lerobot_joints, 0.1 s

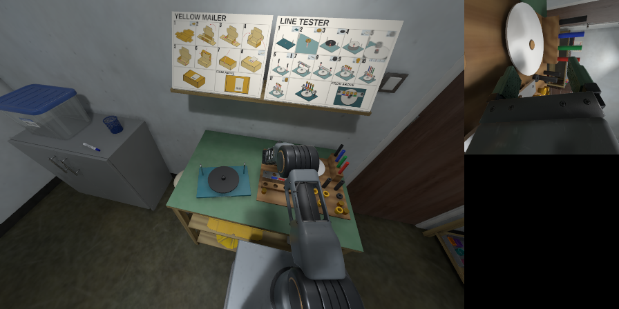R joints -13 66 77 -86 67 51, 649 -38 91, 38 -85 -36, 14 -33 93, 84. Torso joints 548. Base. Camera 17 184 774, 65 15 -74, 22 -98 0
{"j1.pos": -13.3, "j2.pos": 65.9, "j3.pos": 77.3, "j4.pos": -85.6, "j5.pos": 66.9, "j6.pos": 50.9, "grip.pos": 89, "t1.pos": 547.5, "forward.pos": 0.0, "left.pos": 0.0, "turn_left.pos": 0.0}

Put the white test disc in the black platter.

{"j1.pos": -12.7, "j2.pos": 68.6, "j3.pos": 74.9, "j4.pos": -87.4, "j5.pos": 67.4, "j6.pos": 51.0, "grip.pos": 89, "t1.pos": 547.6, "forward.pos": 0.2, "left.pos": 0.0, "turn_left.pos": 0.0}
